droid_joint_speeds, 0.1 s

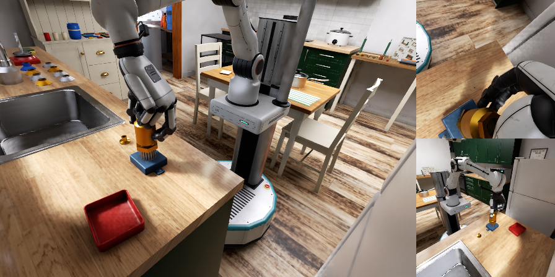R joints -4 33 70 -15 98 -143, 663 65 137, 15 -32 -93, -38 86 -35, 55, tips 22 29 177, 35 105 178, 9 106 178, -15 61 79, -31 60 72. Torso joints 534. Base. Camera 946 529 449, -65 -53 -55, -67 74 7

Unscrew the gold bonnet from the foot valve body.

[0.00, -0.01, 0.01, 0.00, 0.00, 0.00, 0.58, -0.004, -0.011, 0.000, 0.000, 0.000, 0.000, 0.000, 0.000, 0.000, 0.000, 0.000, 0.000, 0.000, 0.000, 0.000, 0.000, 0.000, 0.000, 0.00]
